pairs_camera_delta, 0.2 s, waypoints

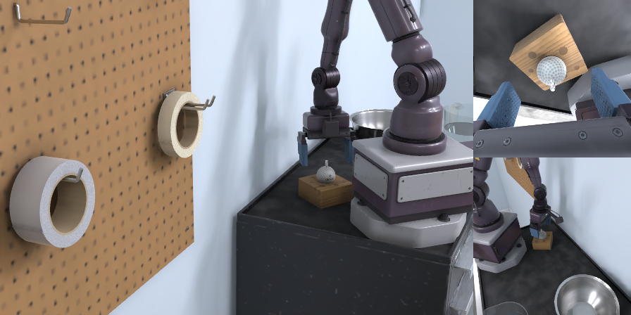R 202 1 1778, 3 97 24, 99 -7 15, 94. Camera 725, 0 -94 -35

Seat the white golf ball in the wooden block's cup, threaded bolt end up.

position x=-1 y=-36 z=-11
